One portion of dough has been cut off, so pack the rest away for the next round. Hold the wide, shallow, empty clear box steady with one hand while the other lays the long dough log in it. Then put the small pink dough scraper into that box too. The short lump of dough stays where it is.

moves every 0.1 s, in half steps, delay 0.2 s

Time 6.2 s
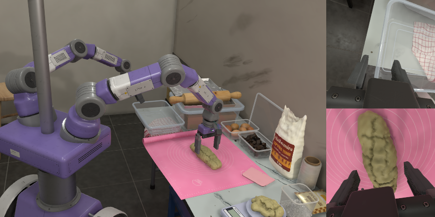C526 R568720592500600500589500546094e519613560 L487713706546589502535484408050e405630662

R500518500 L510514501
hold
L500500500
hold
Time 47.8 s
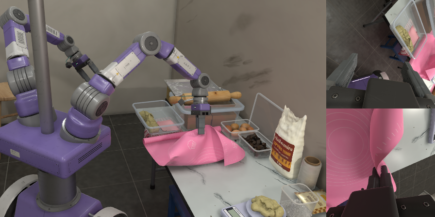C526 R558694586506590457533458416005e494599596 L422677695562578498566446448094e340595649

hold
hold
hold
hold
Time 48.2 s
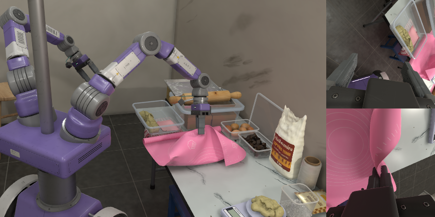C526 R558694586506590457533458416005e494599596 L422677695562578498566446448094e340595649

hold
hold
hold
hold
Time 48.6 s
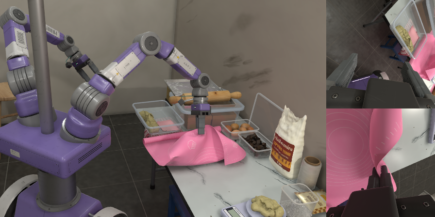C526 R558694586506590457533458416005e494599596 L422677695562578498566446448094e340595649

hold
hold
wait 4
R489514495502500500500
R479532488502500502500
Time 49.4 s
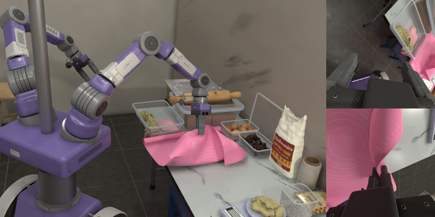C526 R558694586506590457533458416005e494599596 L422677695562578498566446448094e340595649

R470546485504500502500
R466554480506500501500
R470554469508500503500
R481552458511500505500
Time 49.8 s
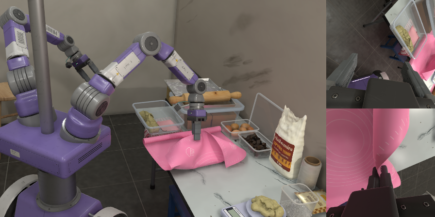C526 R552702583505591459533460415005e494599596 L422677695562578498566446448094e340595649

R498544446517500506500
R511534436521500508500
R521528431521500508500
R527524433521500510500
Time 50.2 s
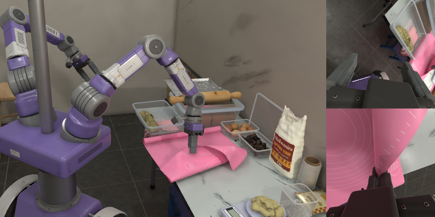C526 R550713572501595469534470411005e499600590 L422677695562578498566446448094e340595649

R532520440525500511500
R534518446532500513500
R537516450534500512500
R539514451534500512500
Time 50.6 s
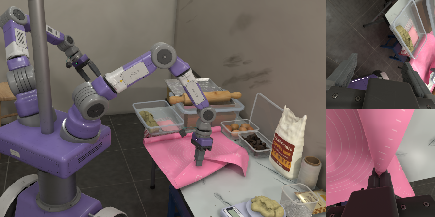C526 R556718559493599487536490407005e510602571 L422677695562578498566446448094e340595649

R536512458534500512500
R532512462534502512500
R530510466534502512500
R527508471532500513500
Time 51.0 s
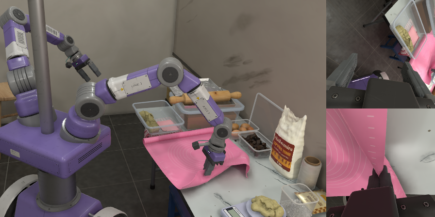C526 R564721548483598512536517408005e518611552 L422677695562578498566446448094e340595649

R521508475527500511500
R516506482523500508500
R509502491
hold
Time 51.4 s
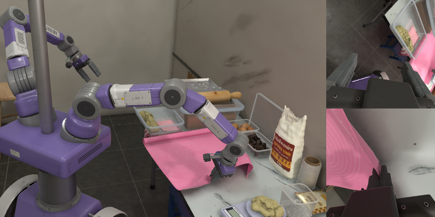C526 R570722542475591534533541415005e523627539 L422677695562578498566446448094e340595649

R500500502500500500500
R500502500
hold
hold
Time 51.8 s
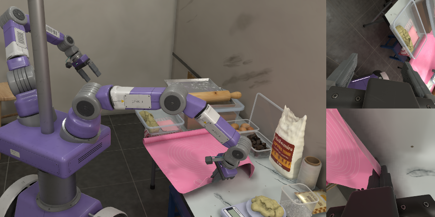C526 R571722542474590537533544416005e523632536 L422677695562578498566446448094e340595649

hold
hold
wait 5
R499486510495502492500
R496470521486504485500
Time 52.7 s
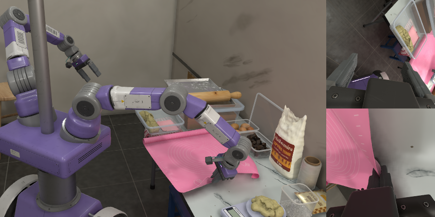C526 R571722542474590536533544416005e523632536 L422677695562578498566446448094e340595649

R493458529482504482500
R493454531479504478500
R502454538477504474500
R509458541477504474500
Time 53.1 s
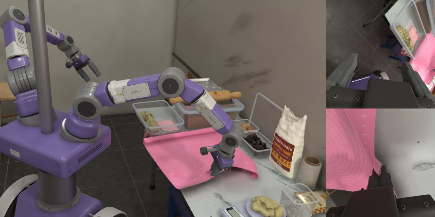C526 R570716546486595527534531411005e520618541 L422677695562578498566446448094e340595649

R510468539481502478500
R511478529486502481500
R508488515493500489500
R503496506
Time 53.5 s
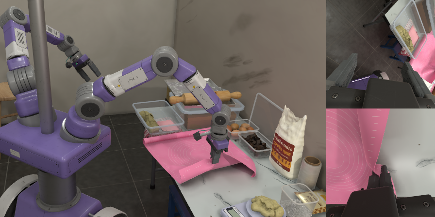C526 R571708555504599512536510407005e513601550 L422677695562578498566446448094e340595649

R500500500500500500500
hold
hold
hold
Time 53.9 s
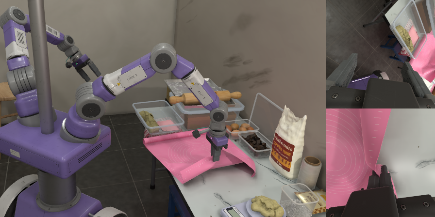C526 R572707556507599510536507407005e511599553 L422677695562578498566446448094e340595649

hold
hold
hold
R484506498498500502500
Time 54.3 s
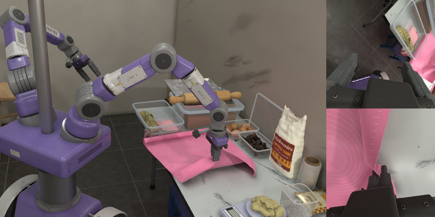C526 R572707556507599510536507407005e511599553 L422677695562578498566446448094e340595649

R465512496496500502500
R451516493494500503500
R439520491493500507500
R432522489491500507500
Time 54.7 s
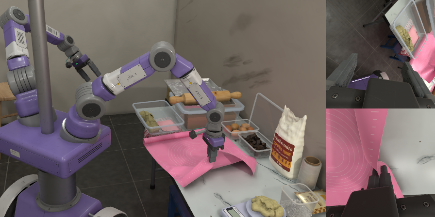C526 R567708555506599508536505407005e510598553 L422677695562578498566446448094e340595649

R436522489493500507500
R452524485499500510500
R473528479506498513500
R503526475512498517500
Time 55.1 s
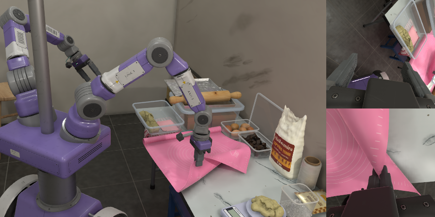C526 R553713553501600503536503407005e508594554 L422677695562578498566446448094e340595649

R527522475518500516500
R540520475520500516500
R542518477520498514500
R538514482519498512500
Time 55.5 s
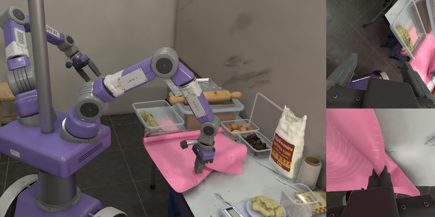C526 R555718548489598514536517408005e513601548 L422677695562578498566446448094e340595649

R536512484517500510500
R539512486515500508500
R539510490515500508500
R535510490515500508500
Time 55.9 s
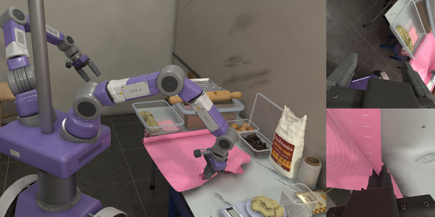C526 R564721544480594527534533412005e519615541 L422677695562578498566446448094e340595649

R529508493515500506500
R516504496
R506500499502500500500
hold
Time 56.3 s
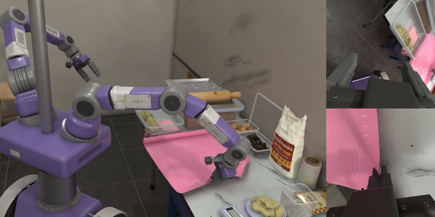C526 R570723541474589536532544416005e523631536 L422677695562578498566446448094e340595649

hold
hold
R500500500
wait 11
R500500500500500500535
hold
hold
hold
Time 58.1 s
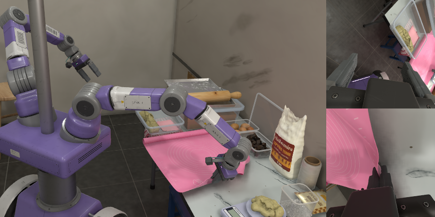C526 R571723541474589536532544416005e523632536 L422677695562578498566446448094e340595649

hold
hold
hold
hold
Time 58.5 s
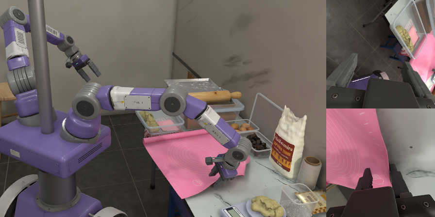C526 R571723541474589537532544416040e523632536 L422677695562578498566446448094e340595649

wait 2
R507490491504502496500
R518480482507504493500
R531468470511506491500
R541462469515510486518
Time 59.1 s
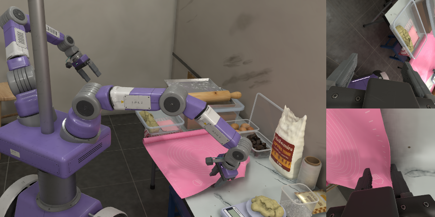C526 R572721540477589538532544416040e523632535 L422677695562578498566446448094e340595649

R554462482518516480500
R564466501521518475500
R570472512523520473500
R568478519521520473500
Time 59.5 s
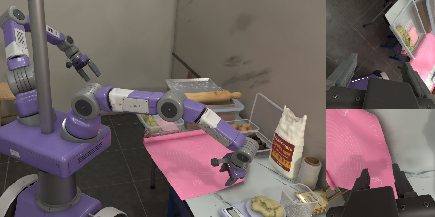C526 R582713536492586550531550419056e521634528 L422677695562578498566446448094e340595649

R554482516516516480500
R536488512513512487500
R517496506507506491500
hold
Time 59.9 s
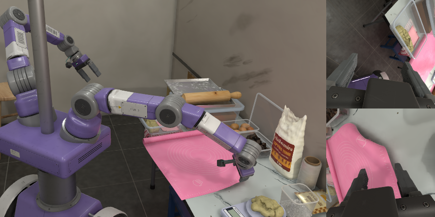C526 R595708539513578562529557423058e521638525 L422677695562578498566446448094e340595649

hold
R500500500
R500502502
R501518508498502498500
R504534516495502494500
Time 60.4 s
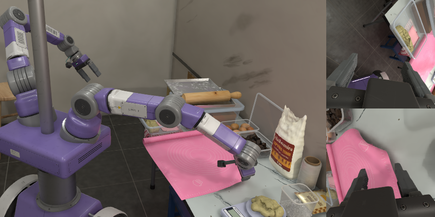C526 R597708539516576563530557424058e520637524 L422677695562578498566446448094e340595649

R505546524493502493500
R505552526491504491500
R501542528493504493500
R499524528496502496500
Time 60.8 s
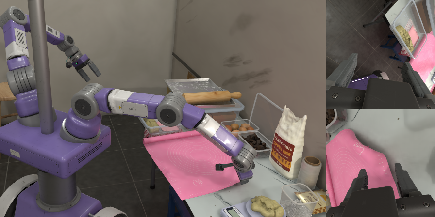C526 R597716544520578560531553421058e521637526 L422677695562578498566446448094e340595649

R497510530
R497504528500500500460
R498498514500500500460
R500494502500500500460
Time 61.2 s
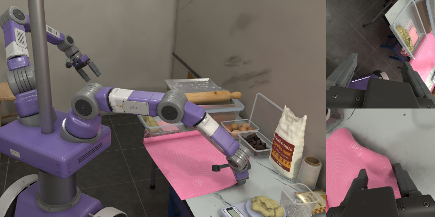C526 R597721550523579557531550419058e522635528 L422677695562578498566446448094e340595649

hold
R500500498500500500460
R500500500500500500490
R500500500500500500491
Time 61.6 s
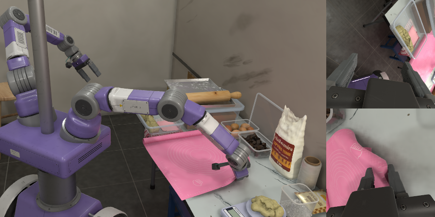C526 R597721551523579557531550419024e522634529 L422677695562578498566446448094e340595649

R500500500500500500493
R500500500500500500491
R500500500500500500490
R500500500500500500493
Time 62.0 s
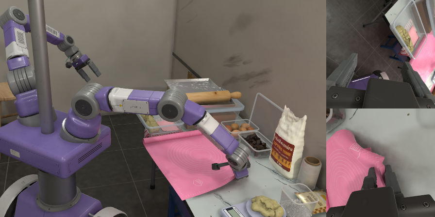C526 R597721551523579557531550419021e522634529 L422677695562578498566446448094e340595649

R500500500500500500495
hold
hold
hold
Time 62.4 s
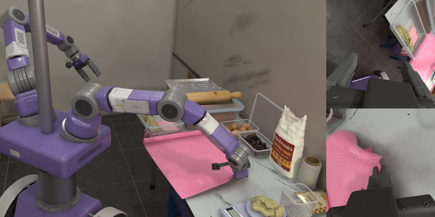C526 R597721551523579557531550419004e522634529 L422677695562578498566446448094e340595649

R502490504497502494500
R505480511492504487500
R506466517488506479500
R507460523485508475500
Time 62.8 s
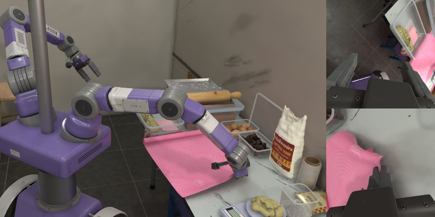C526 R597719552526579556532548418004e521632529 L422677695562578498566446448094e340595649

R507460525481508474500
R505464526479506474500
R504472520484504480500
R503482510488504485500
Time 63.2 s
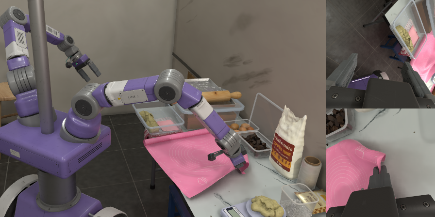C526 R599711557544578544535531411003e518617530 L422677695562578498566446448094e340595649

R503492506493502493500
hold
hold
hold
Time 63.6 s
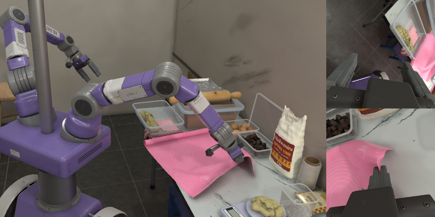C526 R599708559551577537535521409003e515611530 L422677695562578498566446448094e340595649

hold
hold
hold
hold
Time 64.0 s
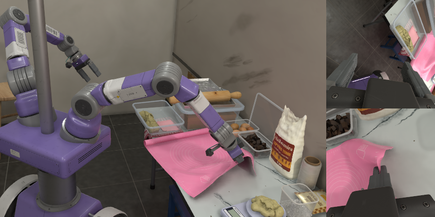C526 R599708559551577537535521409003e515611530 L422677695562578498566446448094e340595649

hold
hold
hold
hold
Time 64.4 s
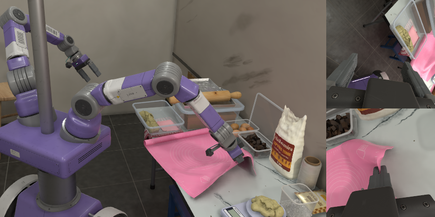C526 R599708559551577537535521409003e515611530 L422677695562578498566446448094e340595649

hold
R505514493506502497500e504518485
R511530489511502495500
R514540484515502494500
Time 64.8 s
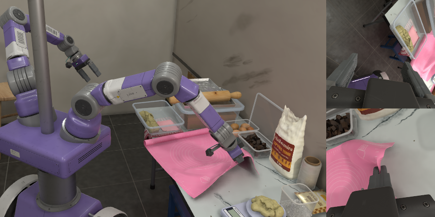C526 R599708559551577538535521409003e515611530 L422677695562578498566446448094e340595649

R514540482517502494500
R508538481514502500500
R502534482511498511500
R494532485510496515500
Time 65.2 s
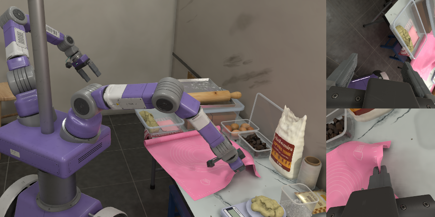C526 R602717556554570546534531411003e516622522 L422677695562578498566446448094e340595649

R492528485508496513500
R495516491505498508500
hold
R500500500500500502500
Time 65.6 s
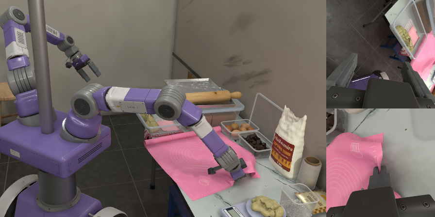C526 R601723552546572552534540415003e519629523 L422677695562578498566446448094e340595649

hold
hold
hold
hold
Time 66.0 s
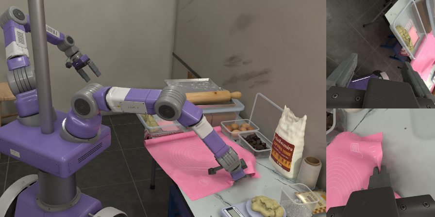C526 R601723552545572552533541415003e519630524 L422677695562578498566446448094e340595649

hold
hold
hold
R500500500500500500523
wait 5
R497492492
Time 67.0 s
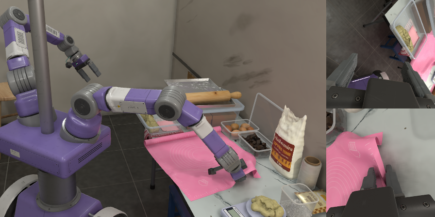C526 R601723552545572552533540415026e519630524 L422677695562578498566446448094e340595649

R492482479500500502500
R484468468498500504540
R477456460498498504540
R468442463493496507540
